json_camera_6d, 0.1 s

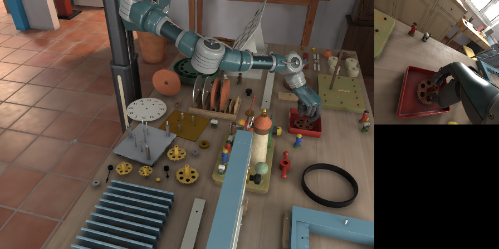R 466 -34 1273, 1 79 62, 76 39 -51, 25, tips 15 26 125, 24 66 125, 6 66 125, -10 41 65, -21 39 59. Base. Camera 1622, -2 -79 -62
{"arm": {"position": [0.466, -0.034, 1.273], "rotation": [0.646, -0.477, 0.596, 0.763, 0.390, -0.514], "gripper": 0.025, "thumb": [0.015, 0.026, 0.125], "index": [0.024, 0.066, 0.125], "middle": [0.006, 0.066, 0.125], "ring": [-0.010, 0.041, 0.065], "little": [-0.021, 0.039, 0.059]}, "base": [0.000, 0.000, 0.000]}

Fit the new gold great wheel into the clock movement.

{"arm": {"position": [0.466, -0.037, 1.271], "rotation": [0.646, -0.477, 0.596, 0.763, 0.390, -0.514], "gripper": 0.025, "thumb": [0.015, 0.026, 0.125], "index": [0.024, 0.066, 0.125], "middle": [0.006, 0.066, 0.125], "ring": [-0.010, 0.041, 0.066], "little": [-0.021, 0.040, 0.058]}, "base": [0.000, 0.000, 0.000]}
